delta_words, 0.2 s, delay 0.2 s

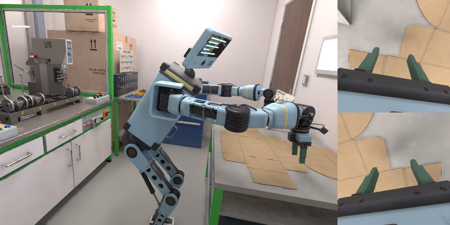R 619 399 830, 13 99 -3, -20 0 -98, 73. L 727 396 1335, 13 99 -4, -20 -1 -98, 64. Base. Camera 485, 2 26 96, 100 -6 0

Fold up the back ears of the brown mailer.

R right 4 down 34 near 1 cw 1 close 62 L right 3 down 37 near 6 cw 1 close 62
